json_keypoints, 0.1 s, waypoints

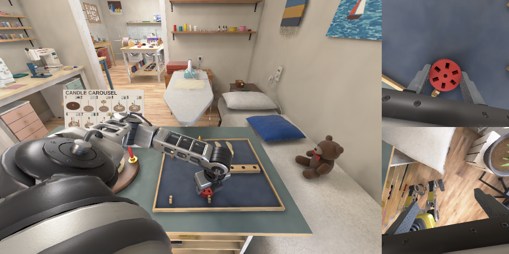R 300 -320 454, 0 0 -100, 0 -100 0, 110. L 366 294 24, 7 25 -97, 96 -29 0, 57. Base. Head 50 34. Camera 97 68 538, 53 63 -56, 77 -64 0
{"right": {"points": [300.2, -319.8, 574.3, 300.2, -254.8, 454.3, 300.2, -384.8, 454.3]}, "left": {"points": [357.4, 264.1, 140.1, 402.9, 282.8, 24.1, 329.4, 304.9, 24.2]}, "base": [0.0, 0.0, 0.000], "head": [0.871, 0.593]}

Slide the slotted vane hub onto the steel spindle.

{"right": {"points": [299.5, -320.2, 574.6, 299.5, -255.2, 454.6, 299.5, -385.2, 454.6]}, "left": {"points": [353.2, 270.2, 167.1, 394.1, 290.3, 51.2, 330.2, 309.4, 51.1]}, "base": [0.0, 0.0, -0.001], "head": [0.862, 0.593]}
